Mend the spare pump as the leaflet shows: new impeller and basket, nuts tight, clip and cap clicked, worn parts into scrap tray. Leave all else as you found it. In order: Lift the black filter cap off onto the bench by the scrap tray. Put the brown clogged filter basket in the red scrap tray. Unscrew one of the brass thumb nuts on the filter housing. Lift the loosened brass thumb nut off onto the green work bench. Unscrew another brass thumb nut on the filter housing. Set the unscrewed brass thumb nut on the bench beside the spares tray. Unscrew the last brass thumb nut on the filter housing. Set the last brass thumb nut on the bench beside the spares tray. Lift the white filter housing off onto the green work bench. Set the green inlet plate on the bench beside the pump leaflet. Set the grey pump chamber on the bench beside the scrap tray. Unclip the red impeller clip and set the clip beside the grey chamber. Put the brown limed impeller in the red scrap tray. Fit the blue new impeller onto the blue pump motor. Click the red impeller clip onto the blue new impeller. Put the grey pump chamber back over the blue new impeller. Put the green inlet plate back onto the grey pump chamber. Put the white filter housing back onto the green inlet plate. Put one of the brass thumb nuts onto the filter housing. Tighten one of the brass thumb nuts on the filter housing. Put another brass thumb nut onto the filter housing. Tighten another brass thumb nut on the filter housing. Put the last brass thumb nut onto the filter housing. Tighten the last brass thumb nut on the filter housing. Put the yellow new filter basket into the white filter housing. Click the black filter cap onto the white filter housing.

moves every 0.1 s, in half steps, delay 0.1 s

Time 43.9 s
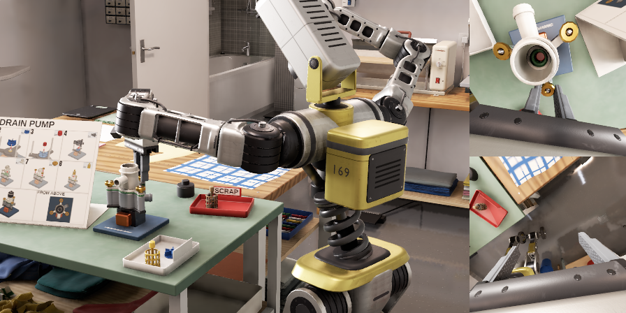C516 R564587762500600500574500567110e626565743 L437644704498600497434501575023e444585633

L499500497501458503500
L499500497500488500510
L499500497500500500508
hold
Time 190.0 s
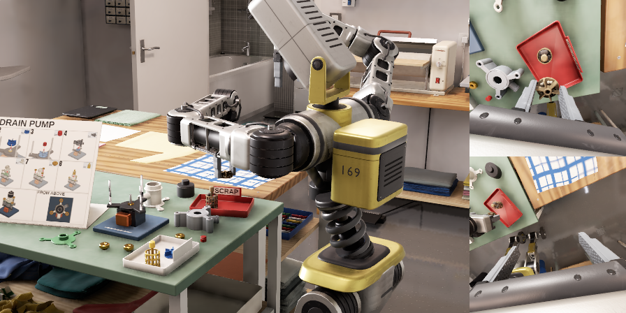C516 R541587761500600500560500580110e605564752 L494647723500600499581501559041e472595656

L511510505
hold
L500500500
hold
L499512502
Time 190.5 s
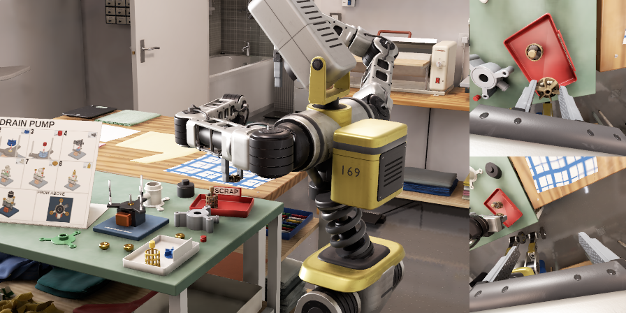C516 R541587761500600500560500580110e605564752 L499651726500600499579501561041e474597658

L501530503
L501548503503500499500
L499562502
L498566499
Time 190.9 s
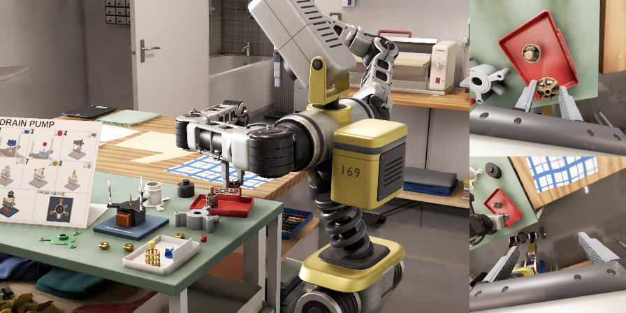C516 R541587761500600500560500580110e605564752 L499657726500600500580500561041e475600658

L500560500
L500548500
L500534500
L500520500
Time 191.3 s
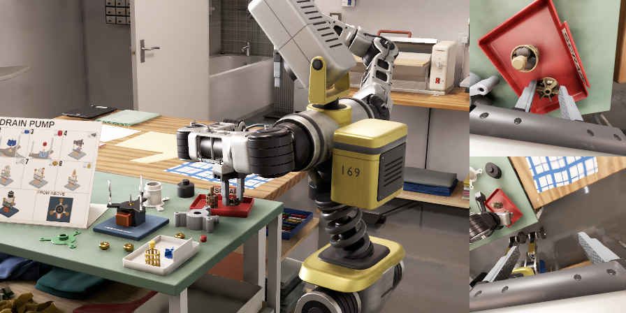C516 R541587761500600500560500580110e605564752 L499670726500600500579500561041e476607658

L500508500
hold
hold
L500500500500500500516
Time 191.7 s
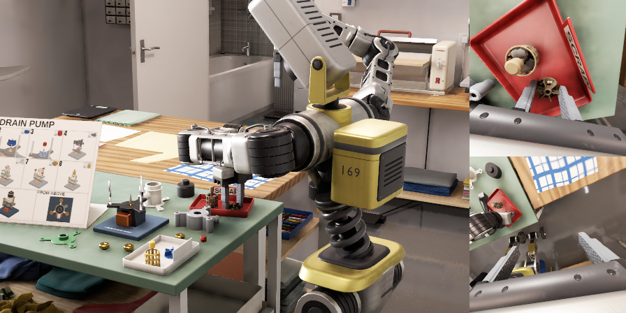C516 R541587761500600500560500580110e605564752 L499673726500600501580499561041e476608658

hold
hold
hold
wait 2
L500480500
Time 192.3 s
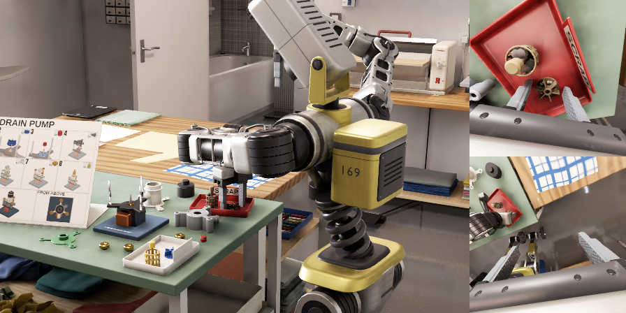C516 R541587761500600500560500580110e605564752 L499673726500600501580499561057e476608658

L500458500
L500440500
L500430500
L500426500
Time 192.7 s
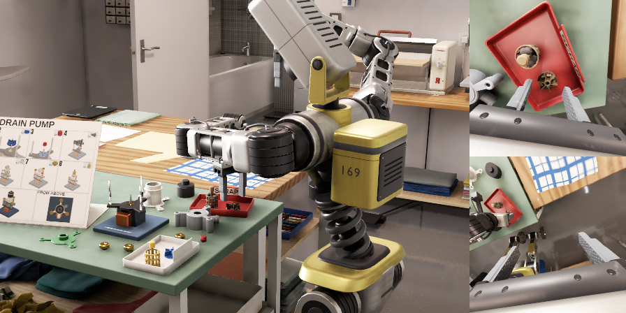C516 R541587761500600500560500580110e605564752 L499665726500600501580499561057e475604658

L500434500
L500460500
hold
hold
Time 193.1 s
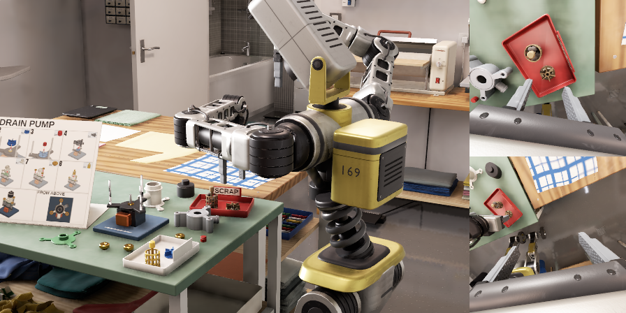C516 R541587761500600500560500580110e605564752 L499652726500600501579499561057e474597658

hold
B500500501
B500500511
B500500528
R496500498 L498500499 B500500544
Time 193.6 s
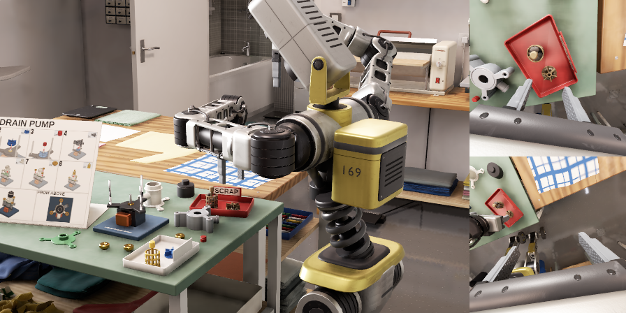C516 R538587760500600500559500581110e604564753 L497652725500600501578500562057e474597657

L496500498 B500500551
B500500547
B500500534
B500500515
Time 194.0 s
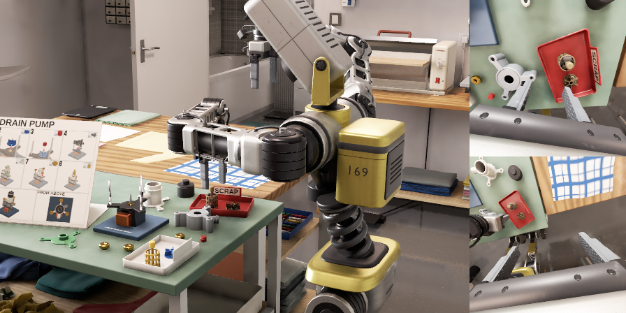C516 R520587755500600500546500589110e587564757 L485652715500600501568499573057e472597644

R504500502 L504500502
hold
hold
hold
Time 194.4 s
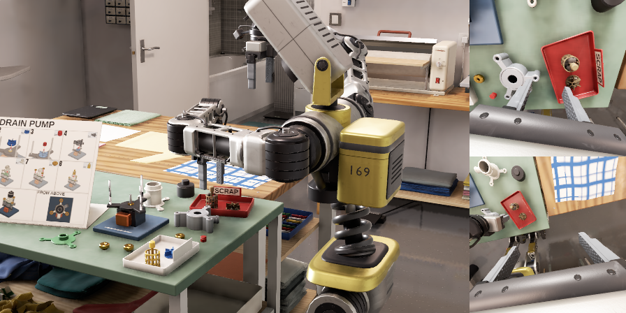C516 R519587755500600500545500589110e584564758 L484652714500600501568499574057e471597642

L493500479500504500500
L486500455500508500500
L477500433500510500500
L473502420500510500500
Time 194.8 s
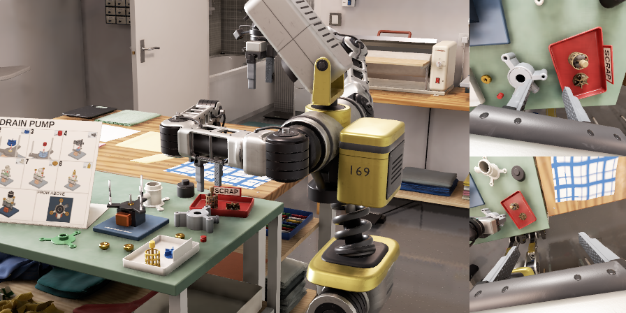C516 R519587755500600500545500589110e584564758 L482652707500600501570499571057e468597638

L471502410498510499500
L471502405498510499500
L469500405498510499500
L469502405498510499500
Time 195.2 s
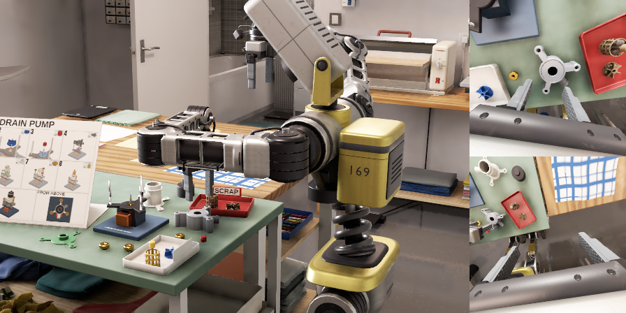C516 R519587755500600500545500589110e584564758 L476652688500600501576499565057e457597620

L469502405498510499500
L469502405498508499500
L469500405500508500500
L469500405500510500500
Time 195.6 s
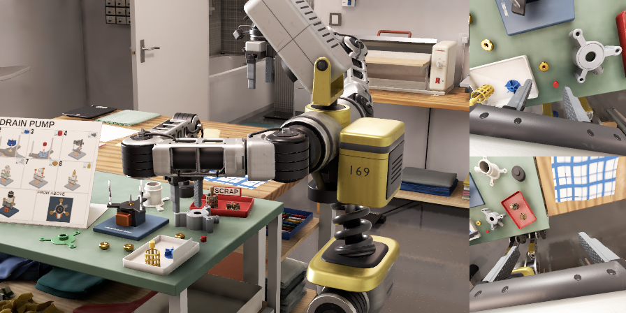C516 R519587755500600500545500589110e584564758 L470652669500600501579499561057e452597599

L470502407497510501500
L473504415497510501500
L480512437498510499500
L486520460498508499500
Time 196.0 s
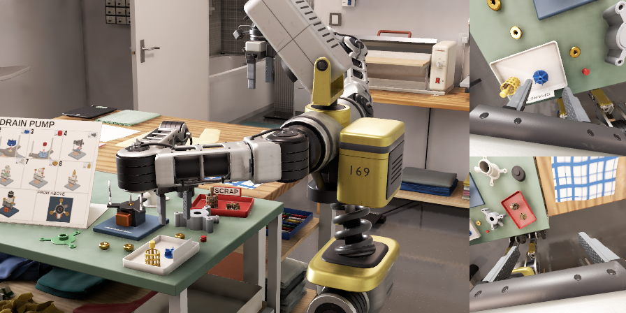C516 R519587755500600500545500589110e584564758 L463653647500600501584500554057e452598578

L494516481500506500500
L498506495500502500500
hold
hold
L502522501
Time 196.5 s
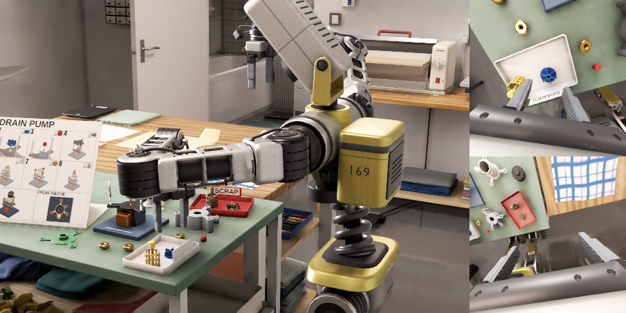C516 R519587755500600500545500589110e584564758 L462656644500600500586500551057e454599572

L503548499
L503562499
L500564500
L500554500
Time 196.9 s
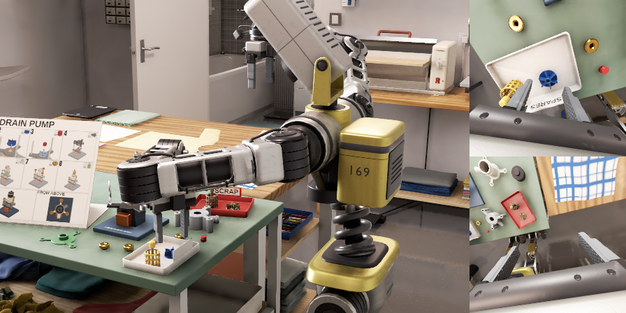C516 R519587755500600500545500589110e584564758 L462664644500600500586500551057e454603572

L500538500
L500520500e500502504
hold
hold
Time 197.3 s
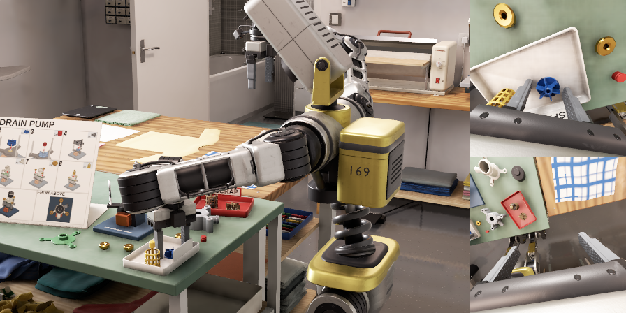C516 R519587755500600500545500589110e584564758 L462673644500600500586500551057e454606573

hold
L500498500500500500460
L500500500500500500460
L500500500500500500460
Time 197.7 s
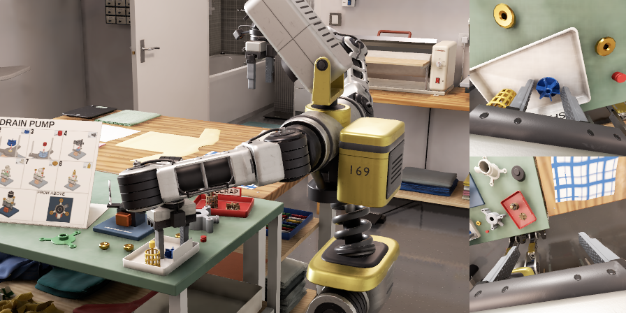C516 R519587755500600500545500589110e584564758 L462673644500600500586500551041e454606573

L500500500500500500490
L500486500500500500490
L500460500500500500490
L500436500
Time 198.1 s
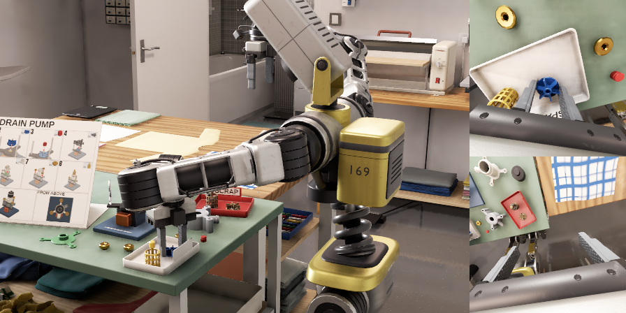C516 R519587755500600500545500589110e584564758 L462671644500600500586500551041e454605573

L500422500
L500434500
L500468500
hold
